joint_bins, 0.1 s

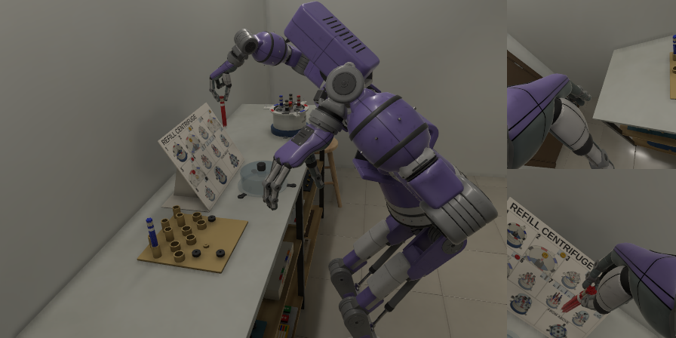R joints -20 110 79 105 83 -85 45, 518 -348 328, 0 0 -100, 98 -21 0, 9, tips 15 35 125, 25 60 125, 6 58 125, -10 43 56. L joints 138 97 -56 129 90 -109 49, 330 400 340, 0 0 -100, -92 -39 0, 96, tips 15 12 123, 21 -106 124, 4 -106 125, -13 -107 122. Torso joints 368. Base. Camera 397 1061 731, 2 -89 -45, -100 2 -7

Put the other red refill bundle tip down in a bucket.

133 117 126 130 125 124 124 0 128 128 128 128 128 128 128 128 128 128 128 128 128 128 128 128 128 128 128 255 128 128 128 128 128 128 128 128 128 128 128 128 128 128 128 128
